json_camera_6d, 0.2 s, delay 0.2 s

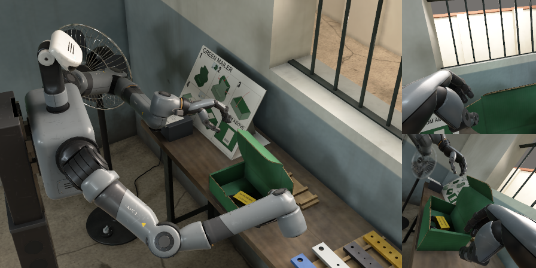R 226 239 1812, -7 45 89, 5 -89 45, 30, tips 16 23 124, 26 70 125, 6 70 125, -15 70 121. L 72 -34 1966, 63 72 29, -70 69 -18, 30, tips 16 -23 123, 26 -70 125, 6 -70 125, -15 -70 121. Base. Camera 1414, -1 -80 -61
{"right": {"position": [0.226, 0.239, 1.812], "rotation": [-0.996, -0.075, -0.044, 0.047, -0.890, 0.454], "gripper": 0.030, "thumb": [0.016, 0.023, 0.124], "index": [0.026, 0.070, 0.125], "middle": [0.006, 0.070, 0.125], "ring": [-0.015, 0.070, 0.121]}, "left": {"position": [0.072, -0.034, 1.966], "rotation": [0.326, 0.089, -0.941, -0.702, 0.690, -0.178], "gripper": 0.030, "thumb": [0.016, -0.023, 0.123], "index": [0.026, -0.070, 0.125], "middle": [0.006, -0.070, 0.125], "ring": [-0.015, -0.070, 0.121]}, "base": [0.000, 0.000, 0.000]}

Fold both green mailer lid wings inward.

{"right": {"position": [0.252, 0.233, 1.803], "rotation": [-0.931, -0.360, -0.050, 0.306, -0.850, 0.428], "gripper": 0.030, "thumb": [0.016, 0.023, 0.124], "index": [0.025, 0.071, 0.125], "middle": [0.006, 0.070, 0.125], "ring": [-0.015, 0.070, 0.121]}, "left": {"position": [0.087, -0.046, 2.023], "rotation": [0.284, -0.123, -0.951, -0.782, 0.545, -0.304], "gripper": 0.030, "thumb": [0.016, -0.024, 0.123], "index": [0.025, -0.070, 0.125], "middle": [0.006, -0.069, 0.125], "ring": [-0.015, -0.070, 0.121]}, "base": [0.000, 0.000, -0.001]}
